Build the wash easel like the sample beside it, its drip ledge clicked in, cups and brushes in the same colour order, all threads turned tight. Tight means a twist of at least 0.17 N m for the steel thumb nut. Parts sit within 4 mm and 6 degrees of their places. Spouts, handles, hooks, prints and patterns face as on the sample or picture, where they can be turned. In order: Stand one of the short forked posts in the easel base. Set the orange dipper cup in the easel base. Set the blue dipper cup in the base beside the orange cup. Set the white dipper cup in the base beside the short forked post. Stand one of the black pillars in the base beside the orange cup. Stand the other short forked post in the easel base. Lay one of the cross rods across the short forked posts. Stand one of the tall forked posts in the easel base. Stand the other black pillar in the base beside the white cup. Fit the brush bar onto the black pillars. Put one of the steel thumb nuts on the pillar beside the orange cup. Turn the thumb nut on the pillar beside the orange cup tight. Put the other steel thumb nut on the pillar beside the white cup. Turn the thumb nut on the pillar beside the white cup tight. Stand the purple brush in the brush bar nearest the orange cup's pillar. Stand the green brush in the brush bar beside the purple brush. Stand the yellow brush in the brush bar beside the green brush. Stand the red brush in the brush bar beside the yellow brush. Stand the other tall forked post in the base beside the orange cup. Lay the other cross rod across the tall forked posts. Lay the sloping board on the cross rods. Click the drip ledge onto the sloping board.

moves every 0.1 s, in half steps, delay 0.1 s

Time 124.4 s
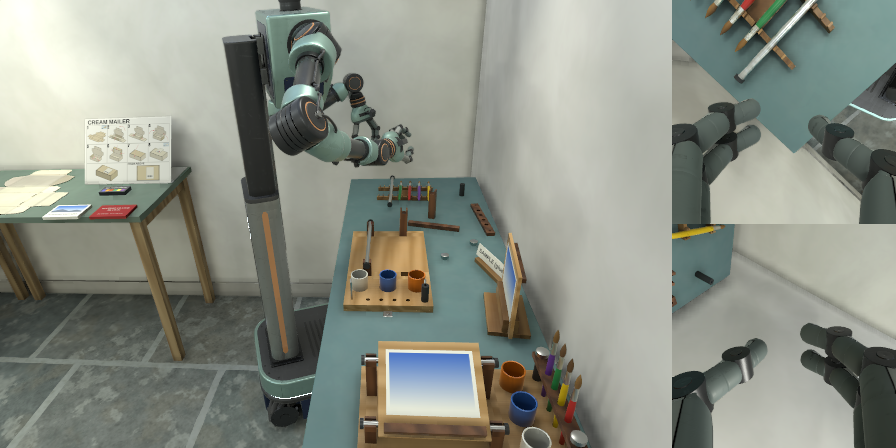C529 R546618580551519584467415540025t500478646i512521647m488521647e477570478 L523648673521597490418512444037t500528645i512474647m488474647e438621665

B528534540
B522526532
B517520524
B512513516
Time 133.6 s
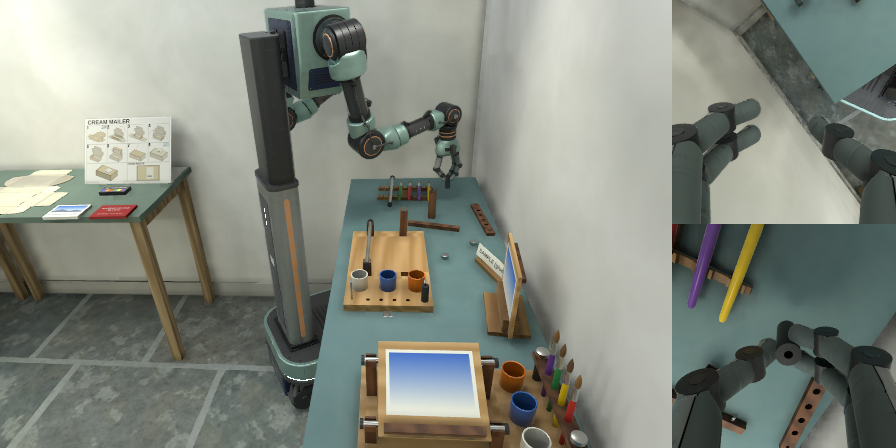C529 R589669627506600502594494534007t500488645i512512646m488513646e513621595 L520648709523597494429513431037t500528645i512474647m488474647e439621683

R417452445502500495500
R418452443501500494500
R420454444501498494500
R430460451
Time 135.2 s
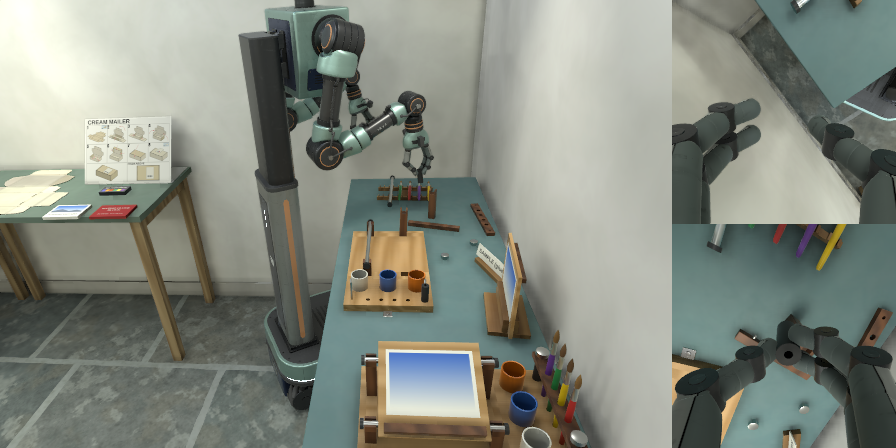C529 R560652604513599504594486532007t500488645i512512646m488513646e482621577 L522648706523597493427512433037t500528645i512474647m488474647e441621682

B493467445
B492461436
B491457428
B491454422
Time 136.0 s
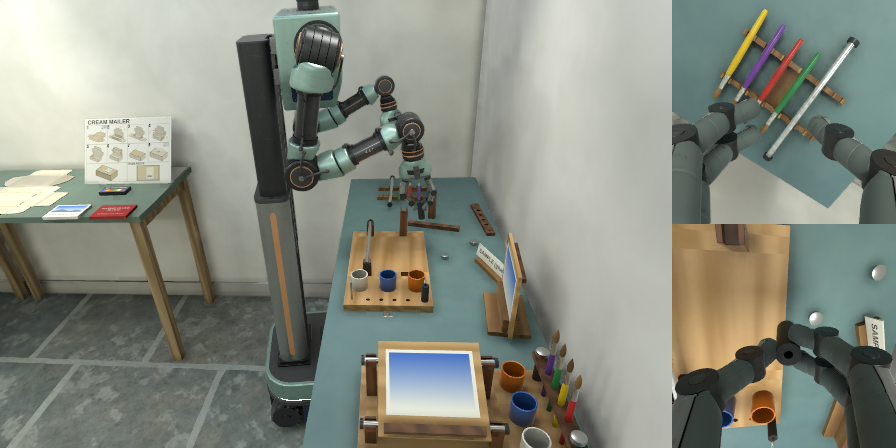C529 R548653536513599500599487496007t500488645i512512646m488513646e465621540 L550648645518597486407512465037t500528645i512474647m488474647e465621653

B489454423
B490457429
B492462436
B493467444
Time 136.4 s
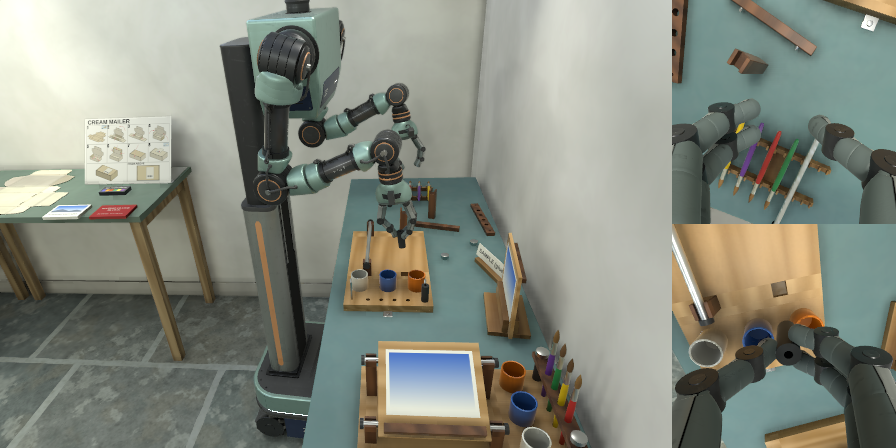C529 R530653504513599497596486476007t500488645i512512646m488513646e448621522 L553647610515597483402513484037t500528645i512474647m488474647e473621632

B495472454
B496479465
B498486476
B499493488
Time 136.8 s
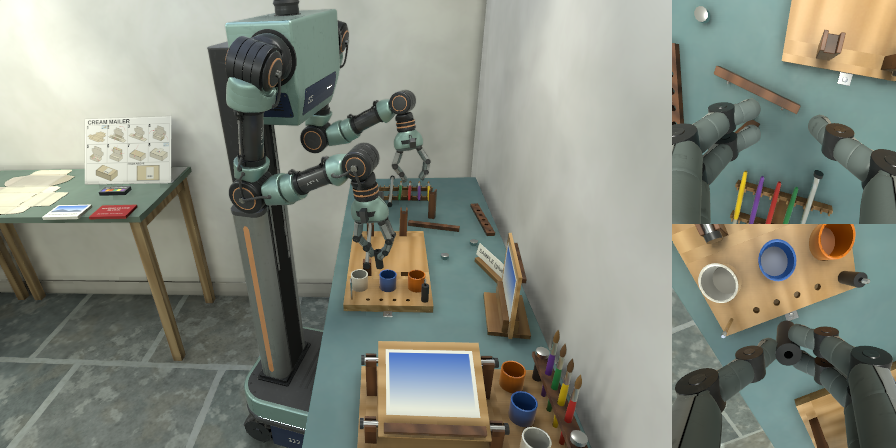C529 R512653480513599495591487461007t500488645i512512646m488513646e436621513 L552648581512597481401513500037t500528645i512474647m488474647e476621619

hold
hold
hold
hold
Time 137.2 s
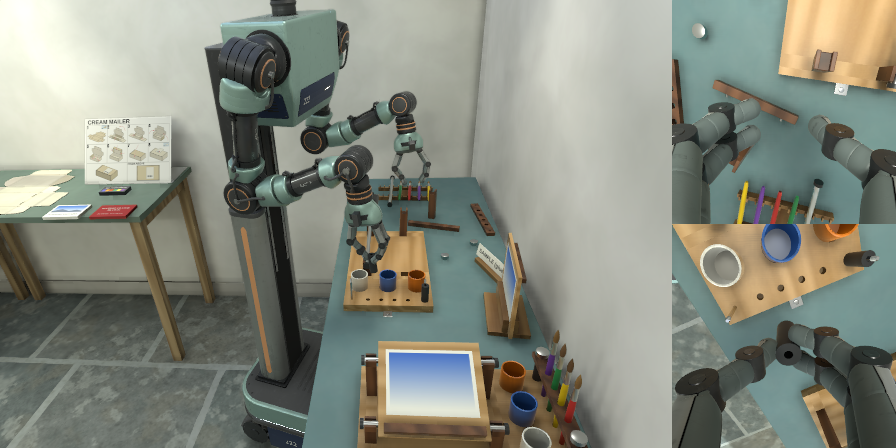C529 R509653478512599495590486459007t500488645i512512646m488513646e434621512 L551648578512597480401513502037t500528645i512474647m488474647e476621617

hold
R475502507501500504500
R454506515503500507500
R438514523506500511500
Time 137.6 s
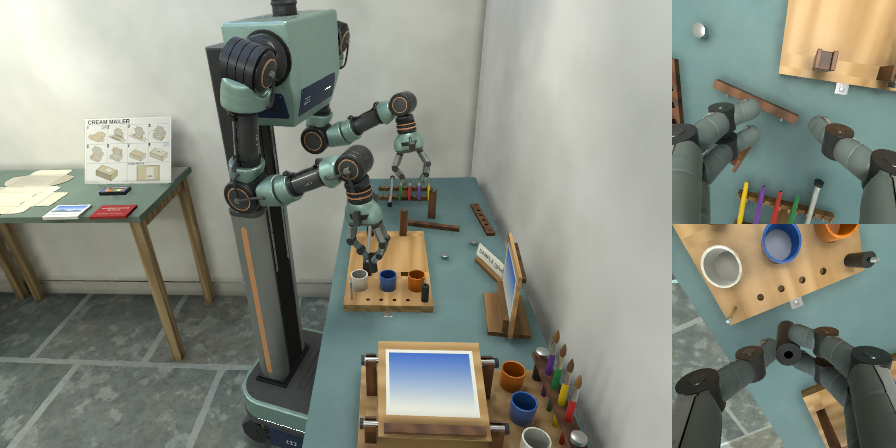C529 R509653478512599495590487459007t500488645i512512646m488513646e433620513 L551648578512597480401513502037t500528645i512474647m488474647e476621617

R436522524507500512500
R451532516504500511500
R477534506503500507500
R493524503
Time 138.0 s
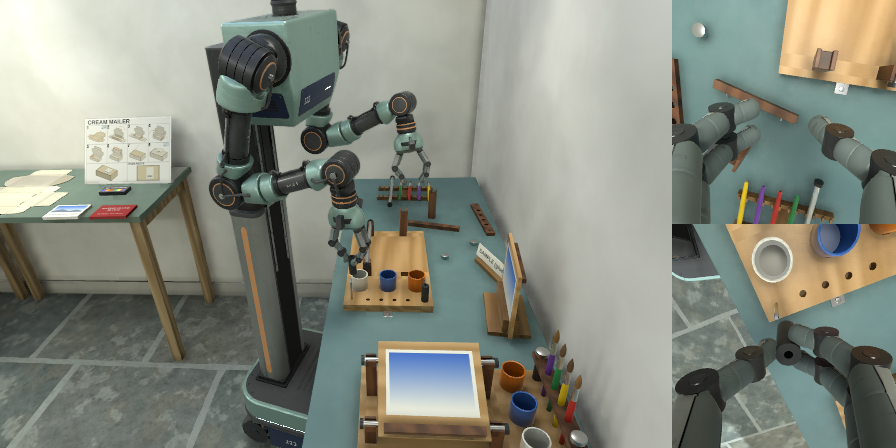C529 R497656482504600498591495459007t500488645i512512646m488513646e424618514 L551648578512597480401513502037t500528645i512474647m488474647e476621617

hold
hold
hold
hold
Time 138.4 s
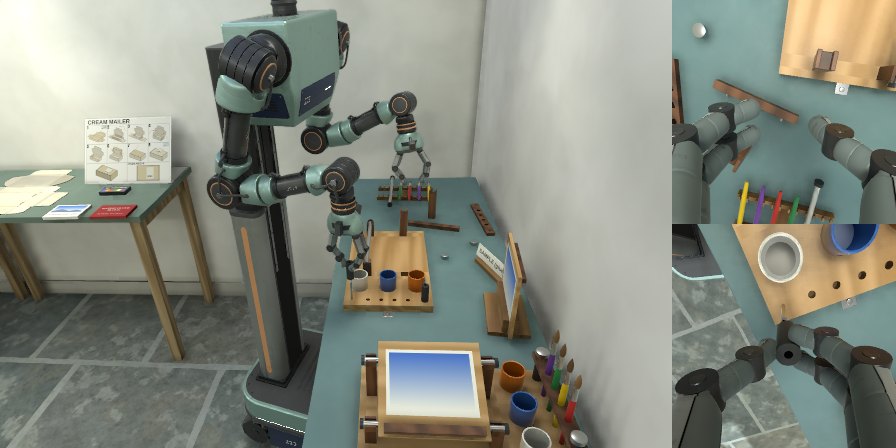C529 R496661483502600499591498459007t500488645i512512646m488513646e423617514 L551648578512597480401513502037t500528645i512474647m488474647e476621617

hold
hold
R502498499
hold
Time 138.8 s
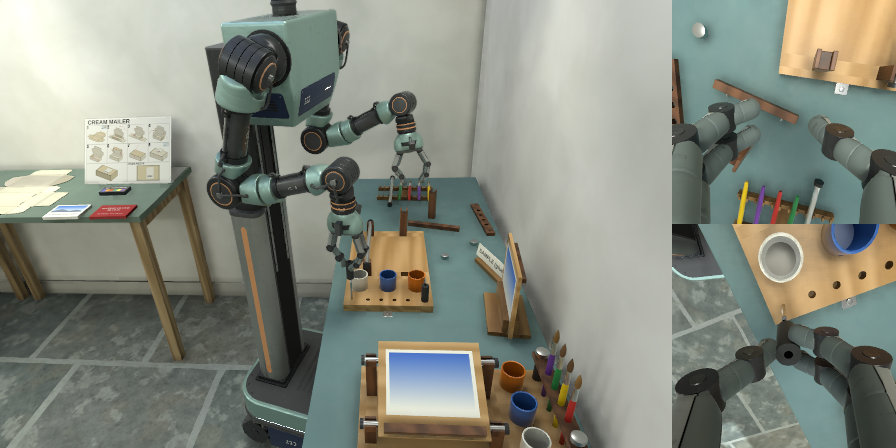C529 R495660483502600499591498459007t500488645i512512646m488513646e423617514 L551648578512597480401513502037t500528645i512474647m488474647e476621617

hold
R498500501
hold
R498502505
R498504511498500501500
R499504513
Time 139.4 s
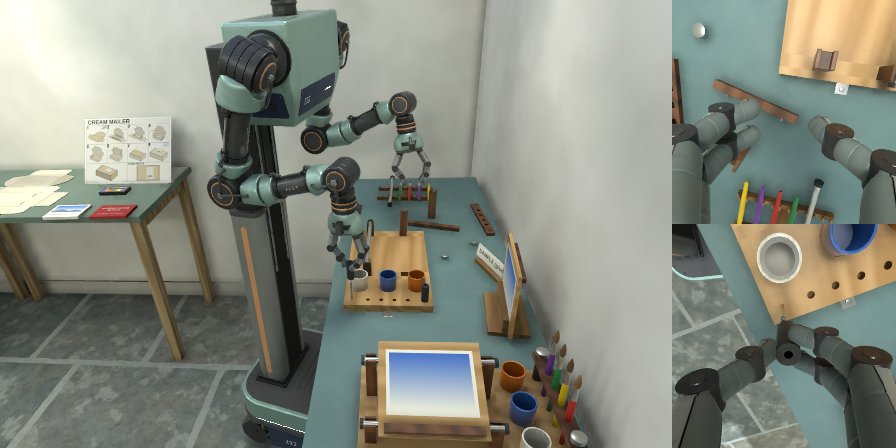C529 R496661483502600499591498459007t500488645i512512646m488513646e423618515 L551648578512597480401513502037t500528645i512474647m488474647e476621617

hold
hold
hold
hold
